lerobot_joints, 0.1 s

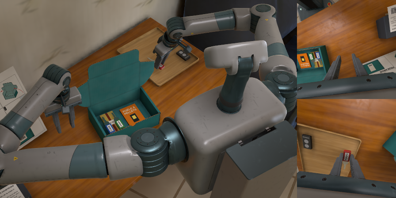R joints 81 38 -94 106 -111 74 -127, 643 -157 79, 25 8 -97, -31 95 0, 25. L joints 79 71 -74 131 90 -96 60, 441 362 183, 0 0 -100, 0 100 0, 40. Torso joints 696. Base. Camera -455 596 1420, 54 -35 -77, -49 -87 5
{"right_j1.pos": 81.3, "right_j2.pos": 37.9, "right_j3.pos": -93.6, "right_j4.pos": 105.8, "right_j5.pos": -111.4, "right_j6.pos": 74.0, "right_j7.pos": -127.0, "right_grip.pos": 19, "left_j1.pos": 78.7, "left_j2.pos": 70.8, "left_j3.pos": -74.3, "left_j4.pos": 131.0, "left_j5.pos": 90.2, "left_j6.pos": -96.1, "left_j7.pos": 59.8, "left_grip.pos": 31, "t1.pos": 695.8, "forward.pos": 0.0, "left.pos": 0.0, "turn_left.pos": 0.0}

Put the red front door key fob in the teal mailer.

{"right_j1.pos": 81.5, "right_j2.pos": 37.9, "right_j3.pos": -93.5, "right_j4.pos": 105.8, "right_j5.pos": -111.1, "right_j6.pos": 74.2, "right_j7.pos": -127.1, "right_grip.pos": 12, "left_j1.pos": 78.8, "left_j2.pos": 70.8, "left_j3.pos": -74.3, "left_j4.pos": 130.9, "left_j5.pos": 90.2, "left_j6.pos": -96.1, "left_j7.pos": 59.8, "left_grip.pos": 31, "t1.pos": 695.7, "forward.pos": 0.1, "left.pos": 0.0, "turn_left.pos": 0.0}
